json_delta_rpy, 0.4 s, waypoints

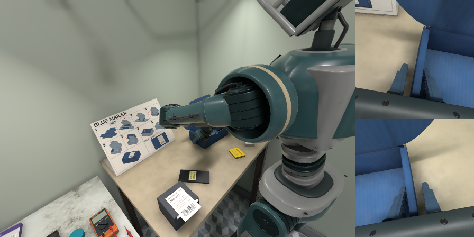R 531 -139 24, 58 0 -81, 14 -98 10, 28. L 501 76 24, 55 15 -82, 13 -99 -9, 28. Base. Camera -188 521 615, 80 -39 -46, -48 -87 -10

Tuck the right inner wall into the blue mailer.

{"right": {"position": {"x": 0.8, "y": 2.1, "z": 20.0}, "rotation": {"roll": 2.8, "pitch": 0.3, "yaw": -0.4}}, "left": {"position": {"x": 0.7, "y": -2.7, "z": 38.6}, "rotation": {"roll": -3.7, "pitch": -0.3, "yaw": 0.5}}, "base": {"forward": 0.1, "left": 0.0, "turn_left": 0.0}}
